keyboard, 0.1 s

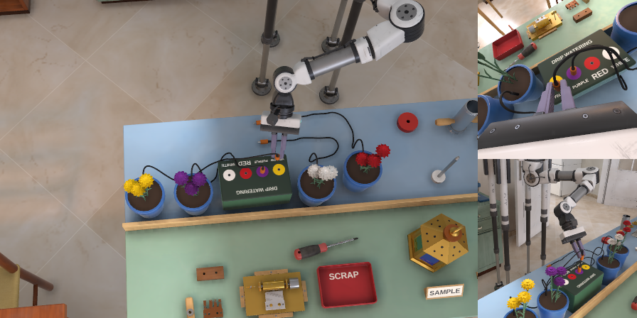R 131 1550 615, -5 71 -70, -99 8 15, 13. Camera 1702, 1 93 36, 100 -1 0

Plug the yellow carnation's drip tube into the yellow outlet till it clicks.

> d2 f1 s6 k2 q1 j2 x13
